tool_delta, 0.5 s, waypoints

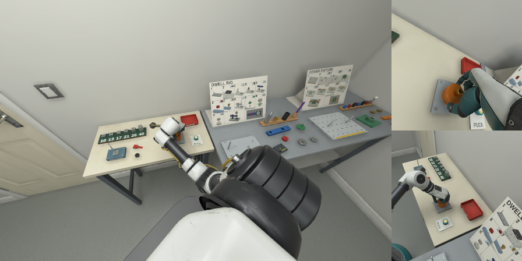R -122 647 524, 1 100 -1, 9 1 100, 30, tips 16 16 124, 16 78 125, 6 44 64, -10 41 57, -22 41 52. Base. Head -47 49. Camera 694, 0 76 66, 100 0 0

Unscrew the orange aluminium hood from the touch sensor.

R500501498499500375485t499529493i503471493m500501499r499501499l500501499 B500500500
